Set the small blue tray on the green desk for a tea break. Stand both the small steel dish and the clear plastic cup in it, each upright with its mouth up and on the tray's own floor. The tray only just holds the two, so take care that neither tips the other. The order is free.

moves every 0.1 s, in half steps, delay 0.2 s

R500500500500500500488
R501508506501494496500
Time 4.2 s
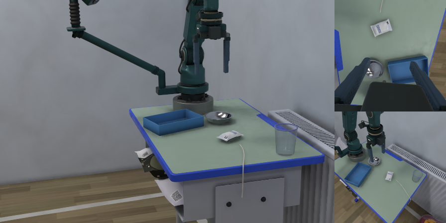C516 R535582628500600500403500476080

R503522512503484492474
R504544525506468485500
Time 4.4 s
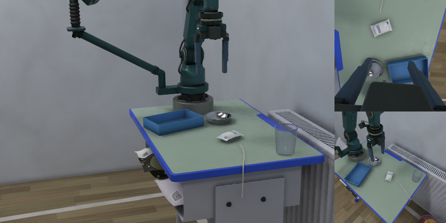C516 R535582628500600500403500476072

R507566538509450477482
R506582549513438472500
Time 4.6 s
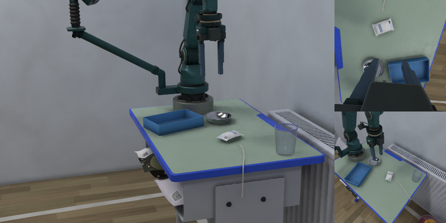C516 R535583629502600500404502473046

R507590555517432470494
R506592559520430473500
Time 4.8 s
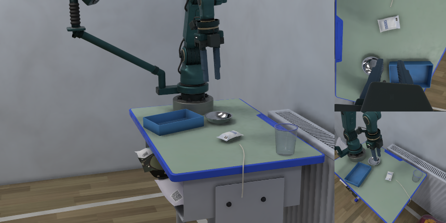C516 R536589632509600504410510458028

R505592561524430473500
R505592561525432476500
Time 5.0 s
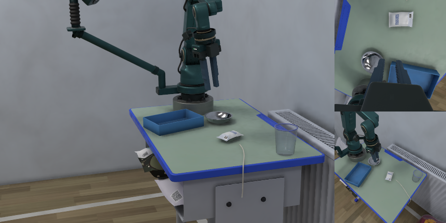C516 R536597637516598511420519443022

R505594561524438480500
R504586552521450485500
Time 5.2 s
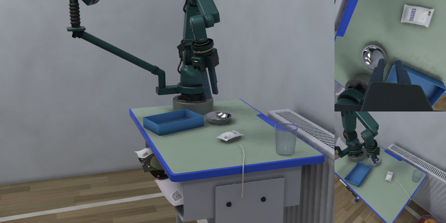C516 R537604642519596521435529430022

R505570541514466491500
R504546525
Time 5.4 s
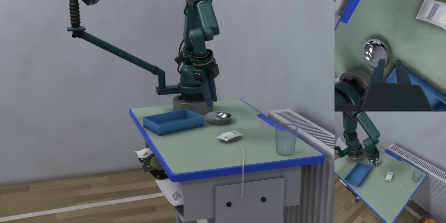C516 R537612647520593531449537422022

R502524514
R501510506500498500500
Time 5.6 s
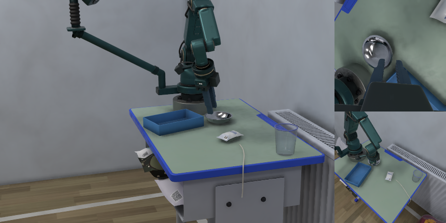C516 R538617649520591536457541420022

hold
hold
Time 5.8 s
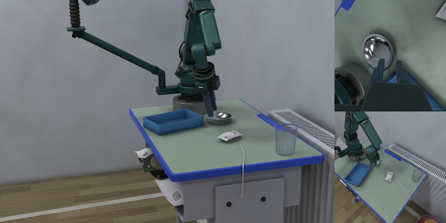C516 R538620651519590538459543419022

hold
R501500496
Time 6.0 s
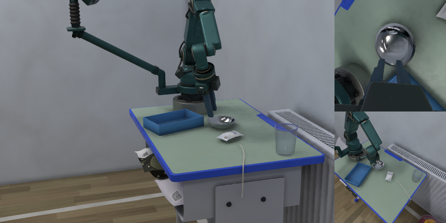C516 R538620651519591538460542419022

R503500482
R506500462
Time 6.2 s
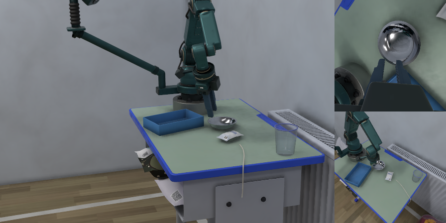C516 R538620651519591538460542419022

R506500440
R507500426
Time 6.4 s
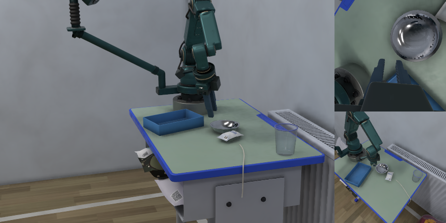C516 R538620650519591538460542419022

R506500430
R505500446
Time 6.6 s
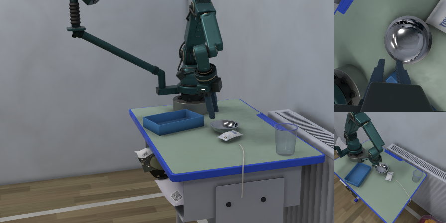C516 R539620645519591538460542419022

R504500468
hold
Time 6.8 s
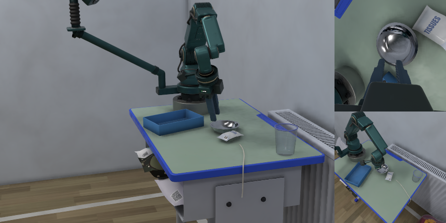C516 R539620639519590538460543419022

hold
hold
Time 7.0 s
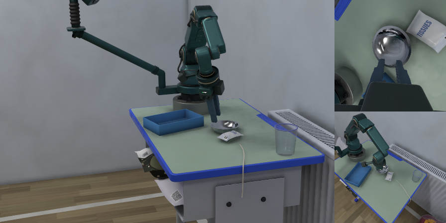C516 R539620636519590538460543419022

hold
R501500481
R504500461
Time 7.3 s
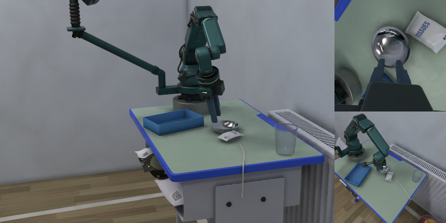C516 R540620636519591538460542419022

R506504448
R506510448
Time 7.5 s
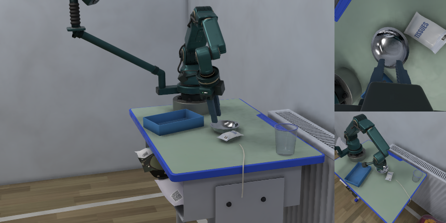C516 R540620635519591538460542419022

R508522466
R509534487
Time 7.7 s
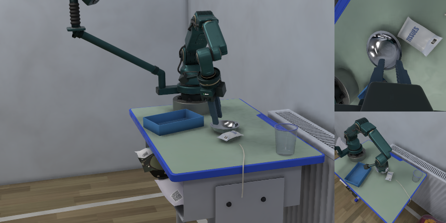C516 R540620630519591538460542419022

R509538504
R507534510
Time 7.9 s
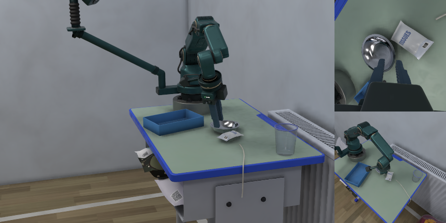C516 R541622627519591538460543419022

R506522509
hold
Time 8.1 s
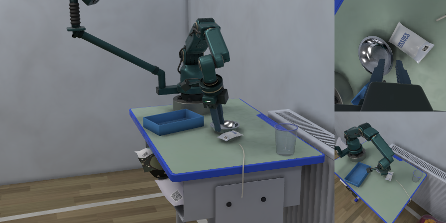C516 R542625628519591538460542419022

hold
hold
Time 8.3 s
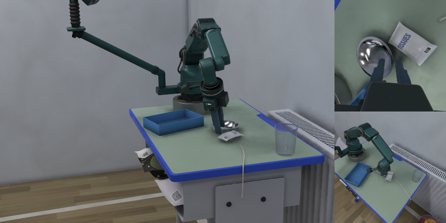C516 R542627628519591538459542419022

hold
R500500500500500500478
hold
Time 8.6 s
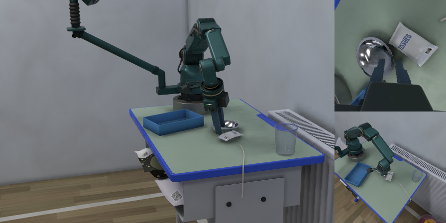C516 R542627629519591538460542419022

hold
hold
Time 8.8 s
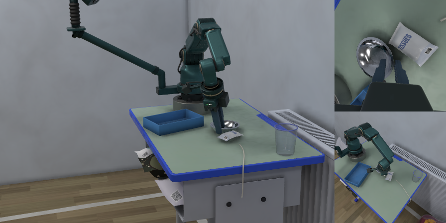C516 R542627629519591538460542419017

R498502499
hold
hold
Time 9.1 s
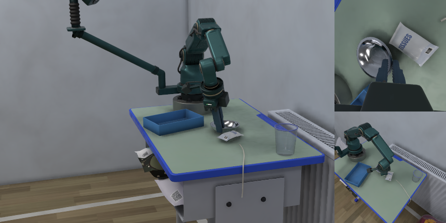C516 R542627629519590538460543419008

R498484499
R498464499
R498436499
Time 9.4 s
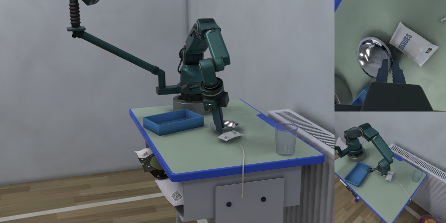C516 R542627629519590538460543419008

R493414502499502502500
R478408513500510500500
